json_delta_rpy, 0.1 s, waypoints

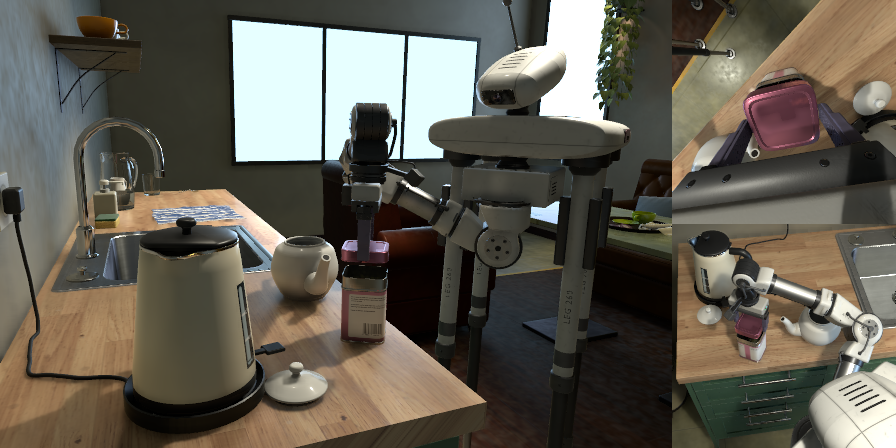R 653 -125 173, 1 -1 -100, 90 44 0, 89. Camera 1408 317 400, -81 -55 -21, -56 83 2

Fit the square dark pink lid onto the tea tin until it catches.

{"arm": {"position": {"x": -0.9, "y": 0.6, "z": -32.4}, "rotation": {"roll": 0.1, "pitch": 0.0, "yaw": 0.0}, "grip": 0.71}}
